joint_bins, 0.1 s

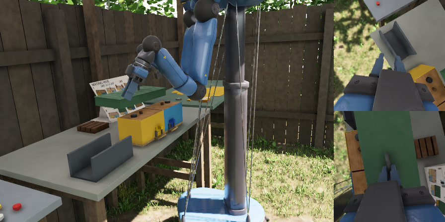R joints -9 3 130 21 -109 -36, 461 -74 269, 31 40 -86, 83 -56 4, 11. L joints 35 7 133 10 -109 -12, 452 433 305, 51 16 -85, 31 -95 0, 32. Torso joints 787. Base. Camera 341 1495 505, -4 -97 -25, -100 6 -6

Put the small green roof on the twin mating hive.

114 125 134 122 125 141 1 128 128 128 128 128 128 88 128 128 128 128
